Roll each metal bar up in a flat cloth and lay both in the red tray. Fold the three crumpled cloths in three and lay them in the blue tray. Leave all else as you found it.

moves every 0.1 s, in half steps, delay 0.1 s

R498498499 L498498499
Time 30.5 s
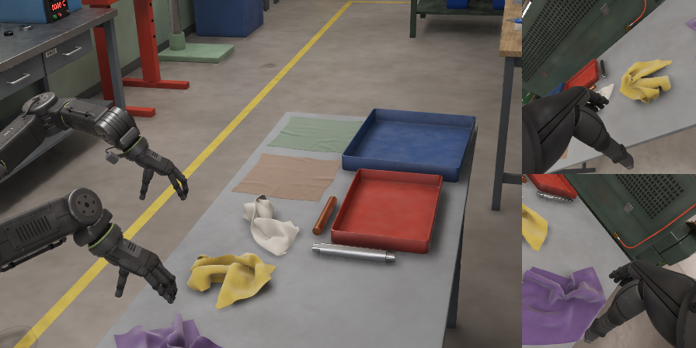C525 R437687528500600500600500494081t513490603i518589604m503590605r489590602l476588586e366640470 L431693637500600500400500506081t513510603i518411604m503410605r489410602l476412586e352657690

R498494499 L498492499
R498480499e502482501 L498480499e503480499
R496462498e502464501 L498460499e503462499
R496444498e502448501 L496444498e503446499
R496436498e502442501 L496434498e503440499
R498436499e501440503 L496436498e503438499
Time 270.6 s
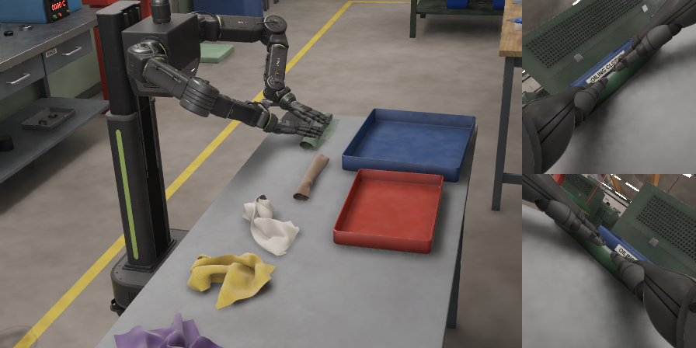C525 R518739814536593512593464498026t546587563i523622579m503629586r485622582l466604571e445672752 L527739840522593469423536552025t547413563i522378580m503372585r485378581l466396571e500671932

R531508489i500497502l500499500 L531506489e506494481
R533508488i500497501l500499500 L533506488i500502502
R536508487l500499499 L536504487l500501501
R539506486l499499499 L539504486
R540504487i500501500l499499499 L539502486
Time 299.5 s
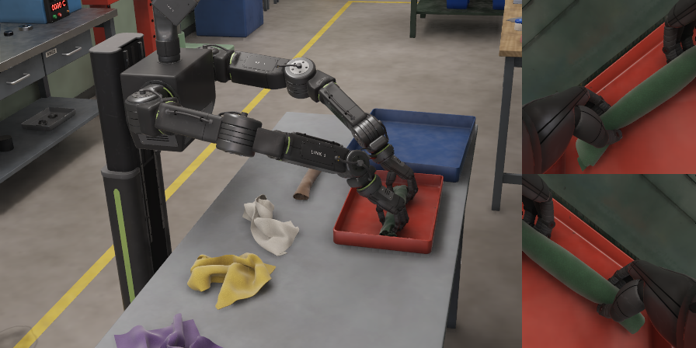C525 R571730656504599511595500469018t512524604i517557606m504553604r490552602l477552592e478659644 L582730691496599489405500531021t513477605i518443605m503444604r489447602l476446592e519664763

Rt501496500i500502499m500506501r500507500l500508500 Lt499502500i500498500m500497501r500494500l501494500
Rt501494501i500502500m500507502r500508500l500508500 Lt499504500i500498500l500494499
Ri500502500m500508502r500507500 Li500498500m500496501r501495500
Rt501495500m500507502r500505500 Lt500502500m500496502
Rm500507502r500501500 Lt500501500
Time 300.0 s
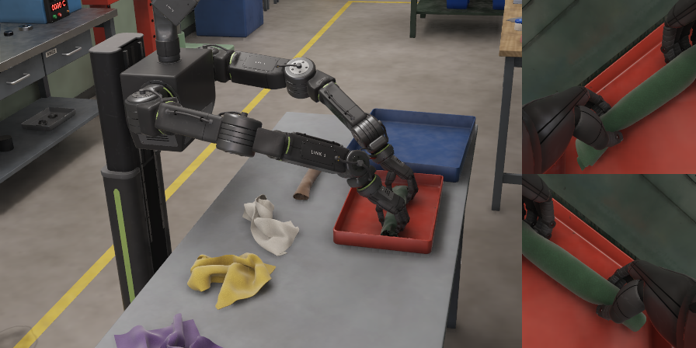C525 R571730656504599511595500469025t512521605i518560606m504556604r490559602l477561592e478659645 L582730691496599489405500531026t513481604i517441605m503443604r489442602l477439592e519664763

Rt501495500i500501500m499508502r500501500l500501500 Lt500503500i500498500m500493502r500496500l501497500
Ri500502499m499509502l500502500 Lt500503500r500497500
Rt500499500m499510502 Lt500503500m500492502r500499500
Rt500501500i500501500 Lt500501500m500492502
Rt500499500i500502500m500511502r500502500l500503500 Lt500502500i500497500m500489502r500499500l500498500
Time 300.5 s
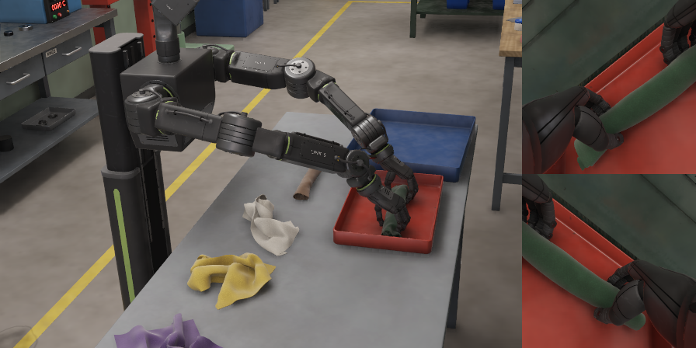C525 R571730657504599511595500469033t513516605i518562605m503560604r490562602l477563592e478659645 L582730691496599489405500531031t513484604i517439605m503441604r490437602l477436591e519664763

Lt500501500m500489502
Ri500501500m500510502r500502500 Lm500489503
Lm500490502
Rt500497500i500502500m500510502r500503500l500503500 Lt500503500i500498500m500489502r500497500l500497500
Ri500502500 Lm500489502
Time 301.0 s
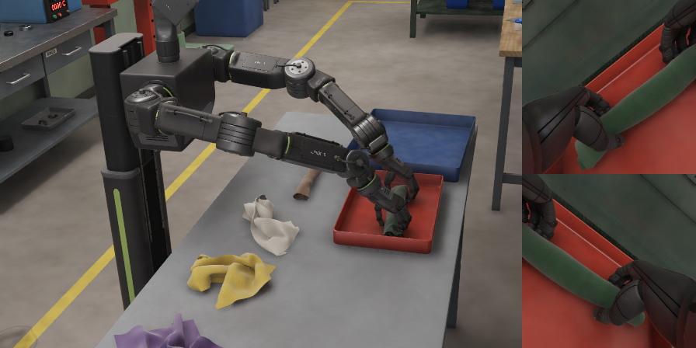C525 R571730657504599511595500469037t513515605i518564605m504565605r490564602l476566592e478659645 L582730691496599489405500531036t512485604i517436605m504436605r490436602l477434591e519664763

Rt500498500i500502500m499510502 Lt500502500m500490502
hold
Rt500498500i500503500m499510502r500502500l500502500 Lt500502500i500497500m499489502r500497500l500498500
hold
Rt500498500 Lt500502500
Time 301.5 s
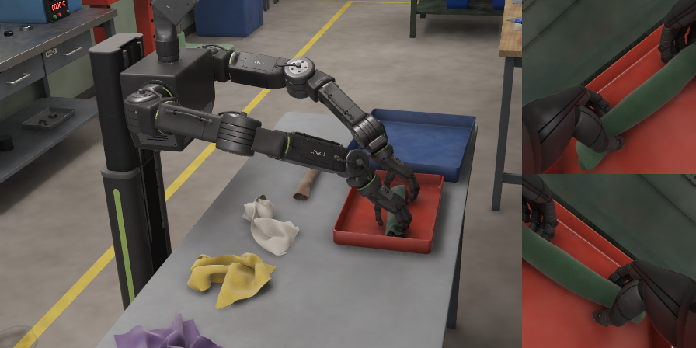C525 R571730657504599511595499469044t513512605i518568605m503569605r490568602l476569592e478659645 L582730691496599489405500531043t512488604i518433605m504431605r490433602l477431591e519664763

Ri499500500
Rt500497500i500501500m499509501r500502500l501503500 Lt500503500i500498500m500491501r500498500l500498500
Rr500503500
Rm499509501 Li500498500
Rr500501500 Ll500499500
R498506499t500499500 L499506502r500499500l500499500
R498504499m499506501r500499500 L499504502
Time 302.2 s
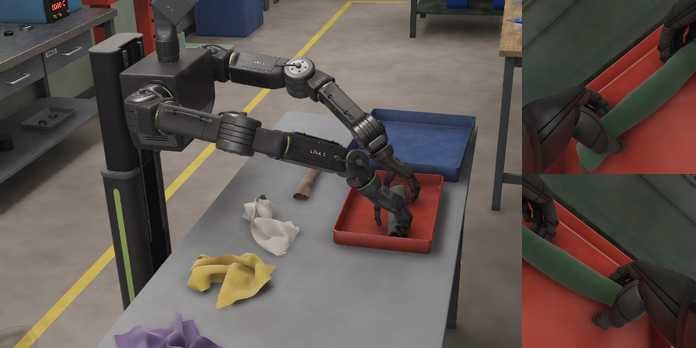C525 R571729657505599511595499469051t512508605i518571605m503573605r489572602l477573592e478659645 L582729691497599488405500531051t512492604i518430605m503427605r490429602l477428591e519664763

R498498499 L499498502500500500500m500494501
R498490499500500500500m499505501 L499490502
R497480501 L497480503t500501500i500499500
R495468502501500498500 L497468503499500497500m500499500
R494458504499500497500m501497499 L494458504m500505499
R492452503499500497500m501494499 L494452504m500507499
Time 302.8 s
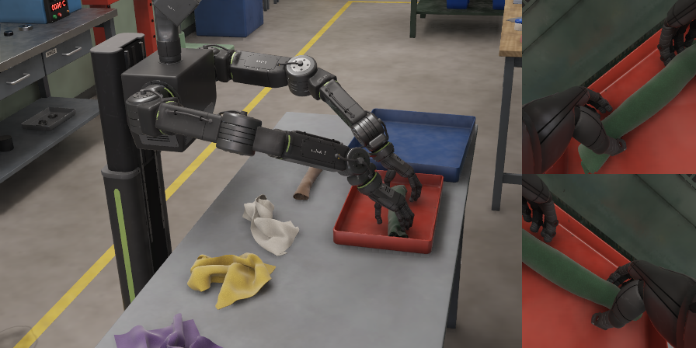C525 R571727656505599512595499469054t512508605i518571605m502578607r489571602l477573592e477657643 L582727691497599489405501531054t512492604i518429605m503422606r490429602l477427591e520662764

R495450502499500497500t500502500i500498500m501501499r500499500l500498500 L494450504499498497500t501498500i500501500m500499499r500499500l500499500
R495450502t500499500i500501500m500497499r500501500l500501500e494472498 L497448503t501501500i500499500m500503500
R497452503499500497500i500501500 L497452503e498468504
R497464503 L497464503t500501500i500499500e497478503
hold
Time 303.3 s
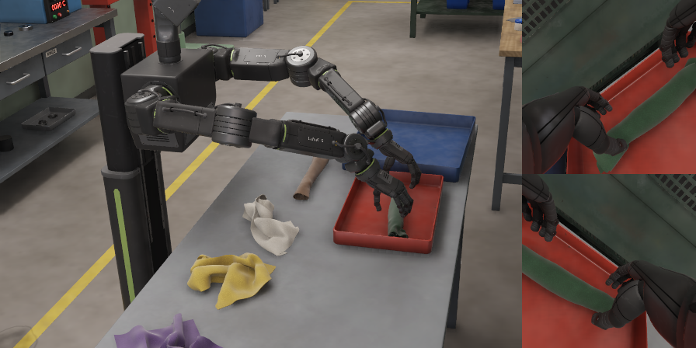C525 R570718656507599511595497469052t512508605i518571605m503573605r489572602l477574592e475651642 L581718691499599488405502530052t513492605i518428605m503427606r490428602l477426591e521656767

L497492503
hold
hold
hold
hold
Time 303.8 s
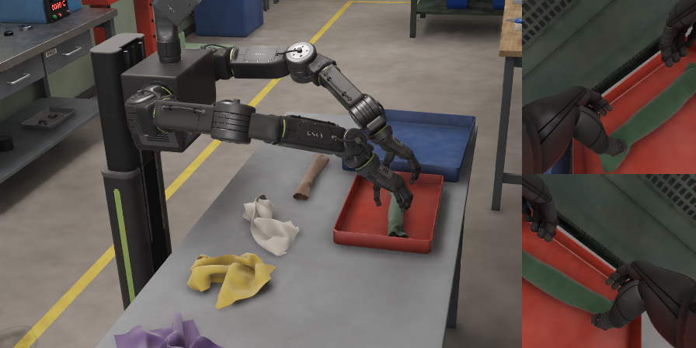C525 R570715657507599511595497469052t512507605i518571605m503572605r489572602l477574592e474650641 L581715691499599488405502530052t513493604i518428605m503429606r490428602l477426591e521654767

L496498505
hold
hold
hold
R484494521 L484494521
R472488540 L471490542
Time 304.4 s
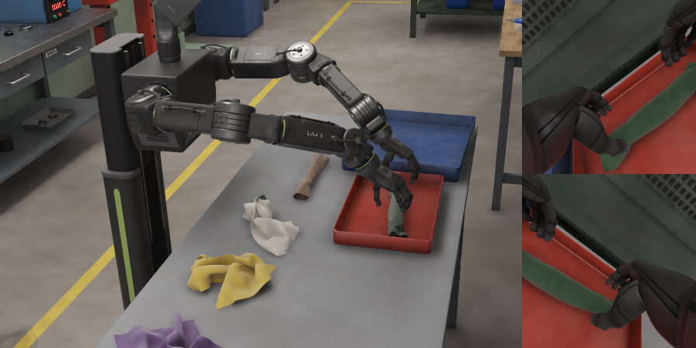C525 R570715657507599511595497469052t512507605i518571605m503572605r489572602l477574592e474650641 L581715691499599488405502530052t513493604i518428605m503429606r490428602l477426591e521654767

R460484557 L461486559
R456484562 L457484564e513476580
R455488563 L455486563e512486579
R456490562 L456488562e508486573
R456492562 L456492562
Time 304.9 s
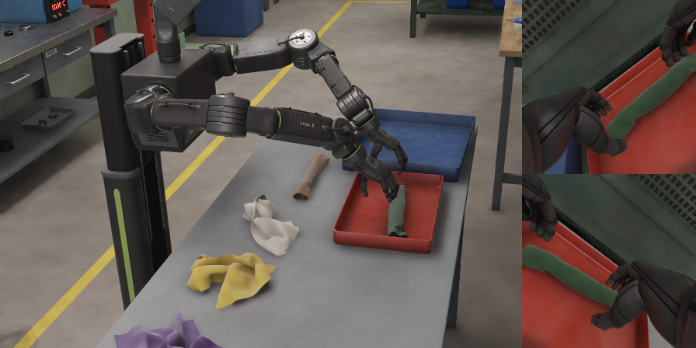C525 R563713668507599510595496469052t512507605i518571605m503572605r489572602l477574592e472645640 L574713702499599488405503530052t513493604i518428605m503429606r490428602l477426591e523648781

R454492561 L454492561
R452492560 L451494562
R452494560e500486504 L451494562
R453496558e501484507 L452496560
R451498557 L450498559
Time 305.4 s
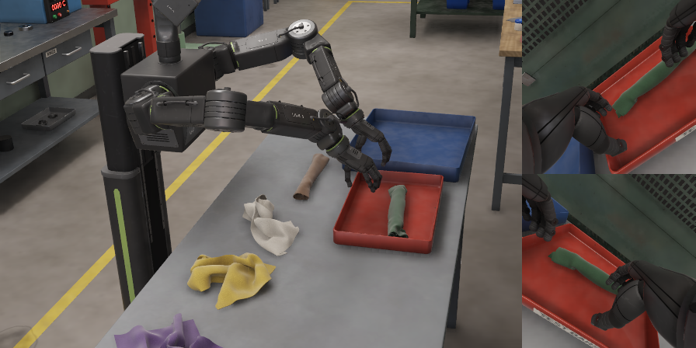C525 R554712680507599510595496469052t512507605i518571605m503572605r489572602l477574592e471642640 L564711714499599487405503530052t513493604i518428605m503429606r490428602l477426591e523644795

R451500557 L451500557
R451500557501500503500 L449500557e489490556
R449500557 L449502557e488492554
R449504557501498503500 L447504558501500503500e486494553
R448506556 L447506558e485502555
